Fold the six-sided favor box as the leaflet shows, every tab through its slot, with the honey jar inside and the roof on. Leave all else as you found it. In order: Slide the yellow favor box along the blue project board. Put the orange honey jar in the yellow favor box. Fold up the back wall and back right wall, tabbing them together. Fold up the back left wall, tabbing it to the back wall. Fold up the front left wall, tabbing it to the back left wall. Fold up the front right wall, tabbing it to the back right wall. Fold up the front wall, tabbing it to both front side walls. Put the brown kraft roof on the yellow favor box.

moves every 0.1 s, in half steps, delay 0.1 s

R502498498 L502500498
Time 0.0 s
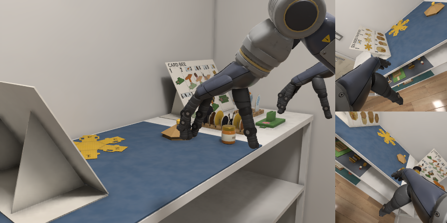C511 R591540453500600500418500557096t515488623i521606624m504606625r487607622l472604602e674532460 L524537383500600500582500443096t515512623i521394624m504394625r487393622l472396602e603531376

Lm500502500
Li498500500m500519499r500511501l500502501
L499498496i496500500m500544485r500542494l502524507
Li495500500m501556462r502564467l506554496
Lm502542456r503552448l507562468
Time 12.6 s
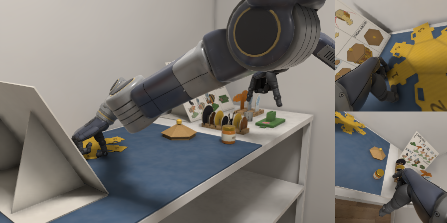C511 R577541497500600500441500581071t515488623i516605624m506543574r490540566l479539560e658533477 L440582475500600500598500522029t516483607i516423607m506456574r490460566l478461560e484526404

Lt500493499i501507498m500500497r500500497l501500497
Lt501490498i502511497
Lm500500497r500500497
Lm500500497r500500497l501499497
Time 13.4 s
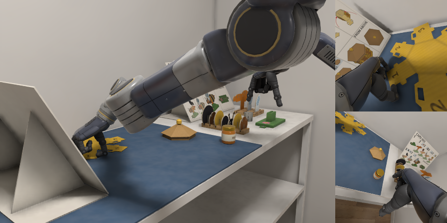C511 R577541497500600500441500581071t515488623i516605624m506543574r490540566l479539560e658532477 L441581474500600500598500522028t517482607i517423608m506456567r490460560l479460554e484526402

L550494475t500490497i501512496m500500497r500499497l500500498
L556498472
L563500469e499524474
L567500468m500499498r500499499l500499499e501522473
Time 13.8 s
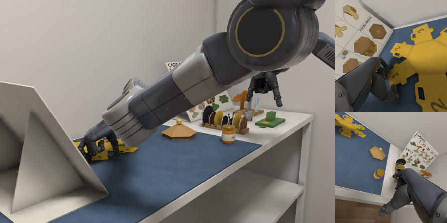C511 R577540497500600500441500581071t515488623i516605624m506543574r490540566l479539560e658533477 L453581469500600500598500522028t517483608i516423608m506456565r490459557l479460552e483532396

L571500467e505526476
L576500464e510528480
L580500463r499499499l500499499e512528481
L580500463e515526485
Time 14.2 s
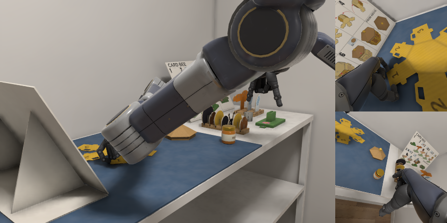C511 R577540497500600500441500581071t515488623i516605624m506543574r490540566l479539560e658532477 L470581462500600501598500522028t517483608i516423608m506455563r490458556l478459551e485538390

L580500461e518526488
L582500463e516520491
L581498467e485480505
L579498468e451432522
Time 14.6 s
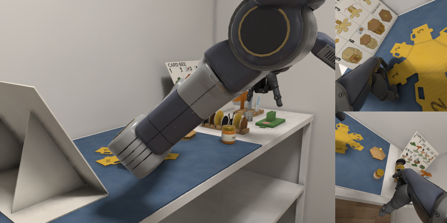C511 R577540497500600500441500581071t515488623i516605624m506543574r490540566l479539560e658532477 L488581454500600501598500522028t517483608i516423608m506455563r490458556l478458551e486541388

L572500465e451420532
L566502464e471430537
L563500467e487446537
L560498472e497458537
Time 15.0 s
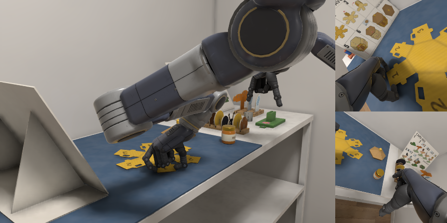C511 R577541497500600500441500581071t515488623i516605624m506543574r490540566l479539560e658532477 L502581447499600501598501522028t517483607i516423608m506455563r490458556l478458551e479526395

L550498475e502468532
L541498481e506474529
L524500489e506486519
hold
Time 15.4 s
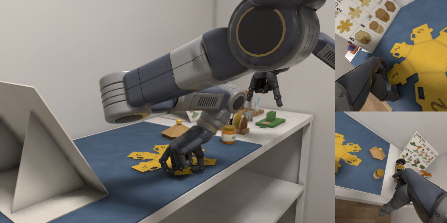C511 R577541497500600500441500581071t515488623i516605624m506543574r490540566l479539560e658532477 L511581443499600500598501522028t517483607i516423608m506455563r490458556l478458551e480521401

hold
L500498498500498500500
hold
hold
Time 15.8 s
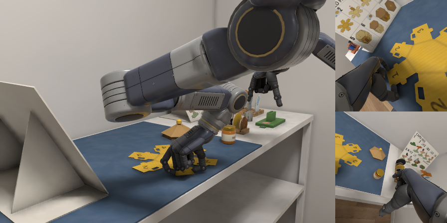C511 R577541497500600500441500581071t515488623i516605624m506543574r490540566l479539560e658532477 L511581443500600500597500523028t517483608i516423608m506455563r490458556l478458551e480521401

R496502501t500504501i500496501 Lt499492498i502509498r500499500e498492502
R493506504502500498500t500512501i500489501 Lt500497499i501503499r500499500e497484507
R485510507t500511501i500488501 Lt500501500i500499500r500501500
R478516511503498495500t500512499i499486495 L498494498500502500500t500502501i499498501r500501500e495478507
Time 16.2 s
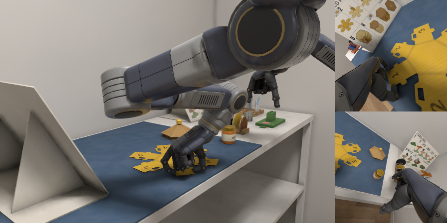C511 R576542499501600500441501581056t515498624i516595625m506543574r490540566l479539560e657532478 L511581443500600500597500523029t517483607i517423608m506455563r490457556l478458551e480519402

R469522517505498493500t500510494 L491468494500506500500t499504503i498496504e483446508
R461528520507498493500t500506496i500494493 L479440488500512500500t499504503m500501503r500501502l500501502e472410502
R456534525509498492500t500504494 L452428477500524500500t499503502i500498502m500501507r500501503l500501503e456376472
R451538528511498492500t500504501i501496498 L428426466500536498500m500502507r500501507l501502506e445374430
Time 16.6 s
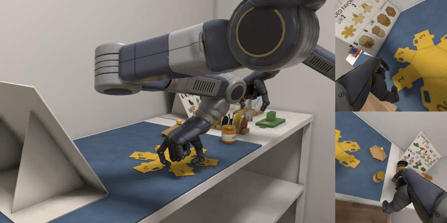C511 R568548504507600504440501580042t516507620i515585618m506543574r490540566l479539560e651531482 L506570441499600500599501513034t516487610i515419612m506456566r490459558l478459552e473501401

R443544532510498490500t500510500i501490498m500500497r500500497l500500498 L412430457500542498500m500500506r500501506l500500504e443390383
R441548532510498490500t497501498i499500500m501500500r500500499l501500500 L407432454500546500500m500500505l500500502e456408356
R451548528508500490500t498498496m500500501r500500501 L407432456500546500500r500500502l500500502e472428334
R464546522507500494500t500495497i499506500r500500501l500500501 L416436458500544500500r500500502e492460332
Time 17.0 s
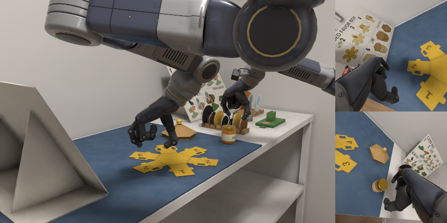C511 R556559511515598511439501579036t514511618i515582618m506543574r490540565l479539559e640531486 L486555432500600500598500479035t516488611i515419612m506457573r490460564l478460556e464480370

R482528512r500500501 L447458472500528502500r500500502e502488389
R496508503502498500500 L482484489r500500502l501500501e503500463
Ll501500501e500502500
hold
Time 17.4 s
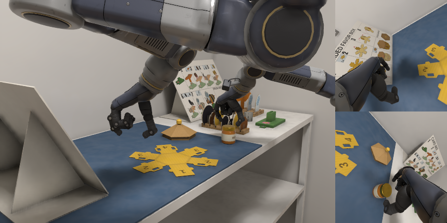C511 R554562513517598513439500579040t515509617i515584617m506543574r490540566l478539559e638532486 L479550429500600500594500467035t516488611i515419612m506457574r490460566l479460558e464478356

Ll500501501
hold
R503496495
R503496495 L502498498
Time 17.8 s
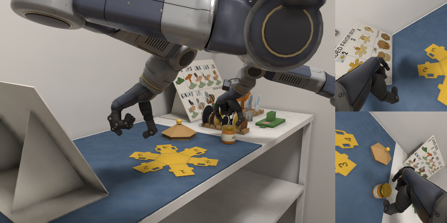C511 R554562513516598513438500579040t515509617i515584617m506543574r490540566l478539559e638532486 L479550429500600500595500468035t516488611i515419612m506457574r490460566l478461559e464478356

hold
hold
R502518502500502500500
R503534504
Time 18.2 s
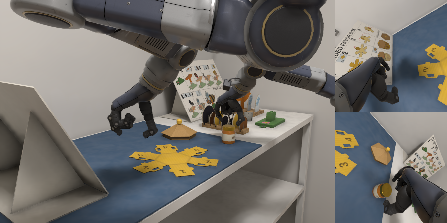C511 R554564513516598513439500579040t515509617i515584617m506543574r490540566l478539559e638532486 L479550429500600500595500468035t516488611i515419612m506457574r490460566l478461559e464478356

R502536502
R502526500
R502514500
R500504498
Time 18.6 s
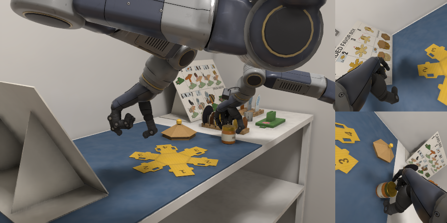C511 R554570514517598513439500579040t515509617i515584617m506543574r490540566l478539559e639535483 L479550429500600500595500468035t516488611i515419612m506457574r490460566l478461559e464478356

hold
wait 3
R502498500
R502498502
hold
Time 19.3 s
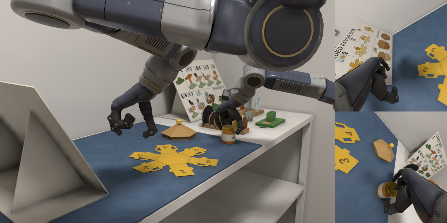C511 R554570514517598513439500579040t515509617i515584617m506543574r490540566l478539559e639535484 L479550429500600500595500468035t516488611i515419612m506457574r490460566l478461559e464478356

R502500500
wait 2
Rt501508491i501492491
Rt502512490i502488491
Rt502511491i502489492
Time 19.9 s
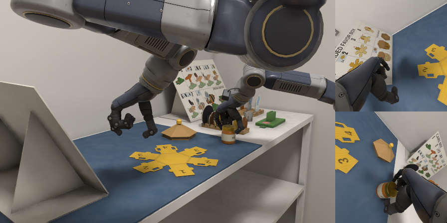C511 R554570514517598513439500579029t516516610i516577610m506543574r490540566l478539559e639535483 L479550429500600500595500468035t516488611i515419612m506457574r490460566l478461559e464478356

Rt501508497i501493498
Rt498498503i499502501m500500499r500500499
Rt498502503i500498500m500500497r500500497l501500498
Rt500507501i501493498
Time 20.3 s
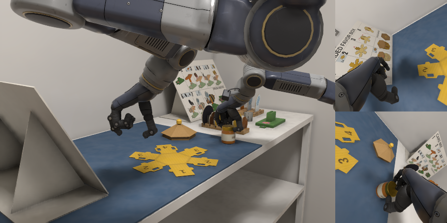C511 R554570514517598513439500579027t515517610i516575609m506544573r490540565l478539559e639535483 L479550429500600500595500468035t516488611i515419612m506457574r490460566l478461559e464478356

Rt501509499m500500497r500500497l501501497
R502494500t502511494i502490495m500500497r500500497 L502500500
R502484500m500500497r500500497l501500498 L506500501500498500500
R490474490500488500500m500500497r500500497l500500498e497482513 L511504504498496500500
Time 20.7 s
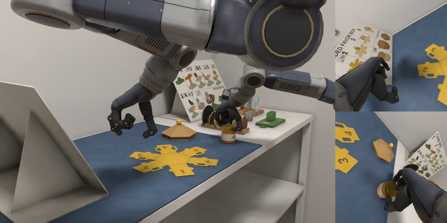C511 R554569514517598512439500579024t516519608i517573608m506544569r490540562l479540556e639535484 L479550429500600500595500468035t516488611i515419612m506457574r490460566l478461559e464478356

R470470473500466500500m500500497r500500497l500500498e497476517 L515506505500494500500
R455474460502448500500t500510497m500500497l500500498e497478515 L522510506500490500500
R447486452500440500500m500500497r500501497l500501498e495482513 L528514507500486500500
R444494448500436500500e490484512 L535518509500484500500
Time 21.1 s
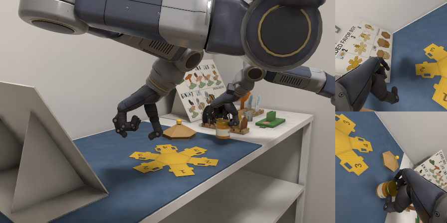C511 R545564506512598518416500554024t516519607i517573607m506544566r490540559l479540553e638530487 L484553431500600500597500475035t516488611i515419612m506457574r490460566l478461559e463481365

R443498450500432502500m500501498l500501498e486484513 L539522512500482500500
R443498450498432502500e480482514 L546524513500478500500
R443498450498434500500m500501498r500501499l500501499e473480516 L552528516500474500500
R443498450500434502500e462480516 L559532519500472500500e524520599
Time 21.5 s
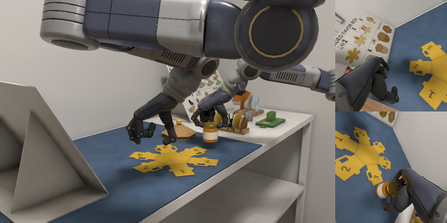C511 R532564496502598521400501507024t516519607i517573607m506545564r490541557l478541551e633526490 L493558434500600500600500491035t516488611i515419612m506457574r490460566l478461559e465488381

R441498451500432502500 L565536519500470500500e540504608
R443498450498432500500r499502499 L570538522500466500500e548506606
R443496452498434500500 L576540523500462500500e560512606
R443498452500434502500 L561532518500470500500e551518577
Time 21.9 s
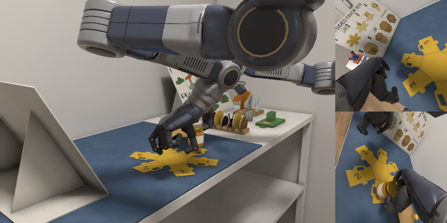C511 R519564485492598519410501457024t516519607i517573607m506545563r490543556l478542551e622521493 L508567439500600500599500517035t516488611i515419612m506457574r490460566l478461559e476490405

R441498451500432502500 L530516508500486500500e523512532
R443504450500434500500
R446510454500440500500
R461518467500456502500
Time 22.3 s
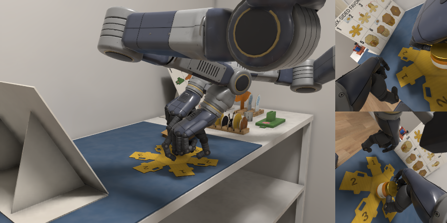C511 R506565475484598513440501420024t516519607i517573607m506545563r489543556l478542551e603520491 L512569440499600500597501523035t516488611i515419612m506457574r490460566l478461559e479492409

R485526485500480502500
R502524498
R506512499500500500500
hold
